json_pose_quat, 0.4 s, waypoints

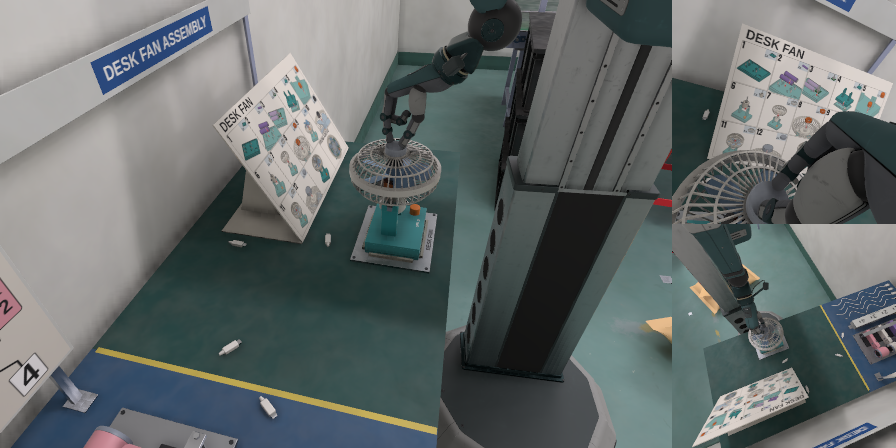R 20 -376 237, 24 -14 -96, -51 -86 0, 4, tips 15 33 124, 16 61 125, 6 44 74. Base. Camera 728 -350 608, -76 -16 -63, -17 98 -4
{"arm": {"position": [0.020, -0.376, 0.237], "rotation": [0.037, 0.954, -0.264, 0.137], "gripper": 0.004, "thumb": [0.015, 0.033, 0.124], "index": [0.016, 0.061, 0.125], "middle": [0.006, 0.044, 0.074]}, "base": [0.000, 0.000, 0.000]}

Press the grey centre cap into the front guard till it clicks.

{"arm": {"position": [0.020, -0.376, 0.261], "rotation": [0.037, 0.953, -0.267, 0.139], "gripper": 0.020, "thumb": [0.013, 0.021, 0.124], "index": [0.014, 0.074, 0.126]}, "base": [0.000, 0.000, 0.001]}
